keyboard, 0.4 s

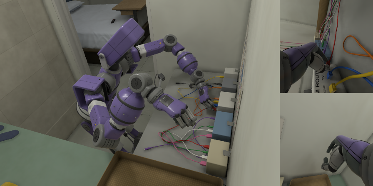R 83 567 505, 40 89 -23, 55 -43 -72, 10, tips 17 29 107, 18 65 108, 7 43 74, -10 41 66. L 310 958 974, 60 72 -34, 39 10 91, 1, tips 13 -35 124, 17 -57 126, 7 -45 63, -10 -43 56. Base. Camera 1015, -9 62 78, 99 15 0

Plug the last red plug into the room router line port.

L> d7 s1 x1
